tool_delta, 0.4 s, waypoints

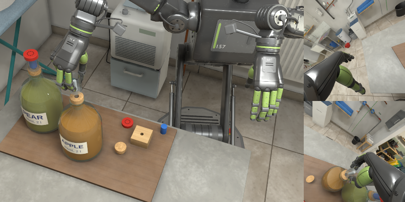R -161 711 688, -1 100 2, -52 1 -86, 26, tips 15 24 124, 25 64 125, 6 66 125, -10 42 56, -22 42 51. L 321 707 648, 0 100 0, 1 0 100, 96, tips 15 12 123, 21 -106 124, 4 -106 125, -13 -107 122, -28 -104 102. Camera 1033, 5 75 66, 100 -7 0

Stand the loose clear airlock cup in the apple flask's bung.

R501500521500500500485t503528491i497486495m500486494r500500501l501499501 L500500500500500500500
